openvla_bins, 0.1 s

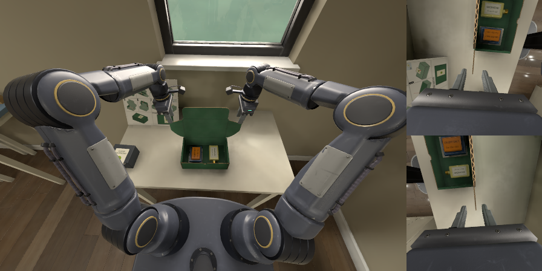R 177 -85 675, -9 58 81, 2 -81 58, 36. L -159 -88 679, 9 59 81, -2 81 -59, 36. Base. Head 3 54. Camera 749, 0 -59 -81

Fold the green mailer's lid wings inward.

127 133 136 128 128 128 82 129 133 135 128 128 128 84 128 128 128 128 128
